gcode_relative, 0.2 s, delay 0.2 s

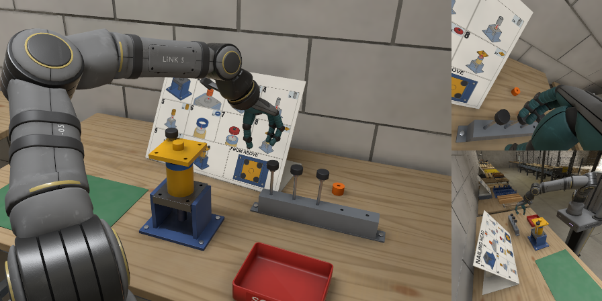R 585 -37 206, -1 2 -100, 76 -65 -2, 38, tips 12 14 105, 20 65 105, 5 65 106. Base. Camera -174 -268 605, 82 33 -47, 38 -92 0

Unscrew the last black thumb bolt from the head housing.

G91 G1 X-7.9 Y23.7 Z9.2 A0.3 B0.2 C-8.8 S38.2
